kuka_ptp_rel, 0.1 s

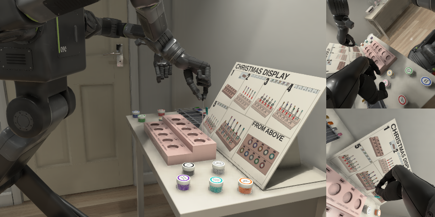R joints 111 6 -120 103 52 -71 80, 497 12 178, 24 -36 -90, 91 40 9, 0, tips 16 41 124, 16 55 125, 6 45 63, -10 44 55, -22 42 51. L joints 33 89 -40 119 116 -60 -60, 317 313 162, 1 0 -100, -19 98 0, 12, tips 17 -28 106, 17 -66 108, 6 -43 74, -10 -40 66, -22 -39 60. Torso joints 304. Base. Camera 488 -840 367, -13 96 -26, 99 13 0

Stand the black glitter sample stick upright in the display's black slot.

R: PTP_REL {A1 -0.46, A2 0.28, A3 0.51, A4 0.42, A5 -0.42, A6 -0.70, A7 -0.03}
R: GRIP(0.5)
